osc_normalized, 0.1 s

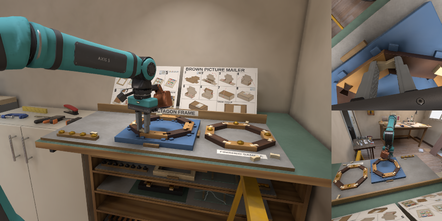R 493 -58 65, 0 0 -100, 19 98 0, 27. Base. Camera -138 -461 338, 87 42 -26, 44 -90 1

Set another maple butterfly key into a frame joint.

[0.000, 0.000, 0.000, 0.000, 0.000, 0.000, 0.24, 0.000, 0.000, 0.000]
